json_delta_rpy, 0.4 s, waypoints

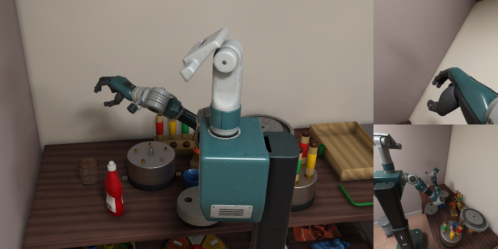R 450 -474 1244, 73 -32 -60, 50 -35 79, 40, tips 15 19 124, 23 74 125, 6 75 125, -10 40 66, -22 39 60. Base. Camera 128 1001 2010, 1 -86 -51, -100 -2 1

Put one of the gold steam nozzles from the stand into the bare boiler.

{"arm": {"position": {"x": -95.8, "y": -73.5, "z": -89.7}, "rotation": {"roll": 17.2, "pitch": 17.3, "yaw": -15.9}, "thumb": {"thumb_x": 0.0, "thumb_y": -0.3, "thumb_z": 0.0}, "index": {"index_x": 0.0, "index_y": 0.2, "index_z": 0.0}, "middle": {"middle_x": 0.0, "middle_y": 0.2, "middle_z": 0.0}, "ring": {"ring_x": 0.0, "ring_y": 0.0, "ring_z": 0.1}, "little": {"little_x": 0.2, "little_y": 0.0, "little_z": 0.1}}, "base": {"forward": 0.0, "left": 0.2, "turn_left": 0.0}}
